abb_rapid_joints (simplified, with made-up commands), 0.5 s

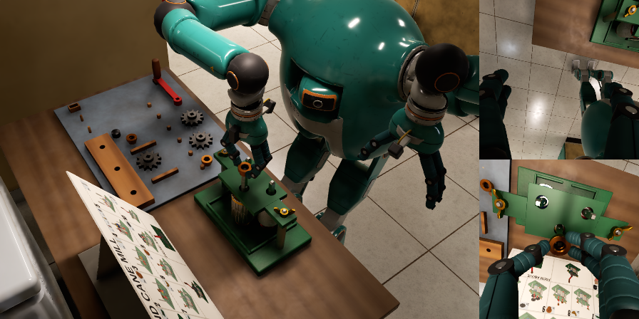R joints 121 29 -69 84 102 -98 -16, 451 67 220, -1 0 -100, -14 99 0, 20, tips 0 -20 145, 12 16 146, -12 19 146. L joints -2 114 55 118 -55 104 -42, 323 332 306, 0 0 -100, 0 -100 0, 126, tips 0 75 145, 12 -74 147, -12 -74 147. Torso joints 425. Base. Camera 926 521 928, -49 -48 -73, -72 70 2
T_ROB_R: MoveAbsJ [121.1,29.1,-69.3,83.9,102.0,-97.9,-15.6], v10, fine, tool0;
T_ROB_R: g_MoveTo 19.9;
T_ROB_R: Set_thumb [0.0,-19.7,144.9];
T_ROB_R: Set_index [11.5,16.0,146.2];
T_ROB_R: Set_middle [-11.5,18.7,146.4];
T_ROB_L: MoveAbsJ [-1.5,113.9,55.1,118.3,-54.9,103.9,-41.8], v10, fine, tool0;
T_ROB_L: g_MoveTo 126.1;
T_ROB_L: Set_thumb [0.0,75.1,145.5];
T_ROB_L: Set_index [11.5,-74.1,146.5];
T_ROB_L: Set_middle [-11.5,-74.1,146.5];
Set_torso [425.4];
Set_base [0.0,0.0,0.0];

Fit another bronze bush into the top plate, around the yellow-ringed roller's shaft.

T_ROB_R: MoveAbsJ [119.8,29.0,-69.8,84.8,100.9,-96.9,-15.2], v30, fine, tool0;
T_ROB_R: g_MoveTo 4.9;
T_ROB_R: Set_thumb [0.0,-9.9,141.1];
T_ROB_R: Set_index [11.5,8.6,143.7];
T_ROB_R: Set_middle [-11.5,9.9,143.6];
